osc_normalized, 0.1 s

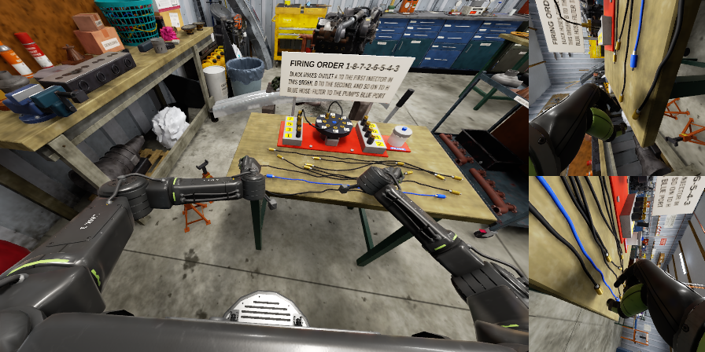R 502 -436 47, -14 -71 -69, 97 -25 6, 14, tips 15 26 124, 15 68 125, 6 43 74, -10 41 66, -22 39 59. L 549 118 50, 36 63 -68, -90 44 -6, 14, tips 15 -27 124, 15 -67 126, 6 -43 75, -9 -40 66, -21 -39 60. Base. Head 3 49. Camera 101 3 569, 65 4 -76, 6 -100 0

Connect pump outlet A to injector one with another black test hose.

[-0.004, -0.001, -0.014, -0.025, 0.017, 0.000, 0.70, 0.000, 0.000, 0.000, 0.000, 0.000, 0.000, 0.000, 0.000, 0.000, 0.000, 0.000, 0.000, 0.000, 0.000, 0.000, -0.003, 0.002, -0.018, 0.024, 0.001, -0.002, 0.71, 0.000, 0.000, 0.000, 0.000, 0.000, 0.000, 0.000, 0.000, 0.000, 0.000, 0.000, 0.000, 0.000, 0.000, 0.000, 0.000, 0.000, 0.000, 0.000, 0.000]
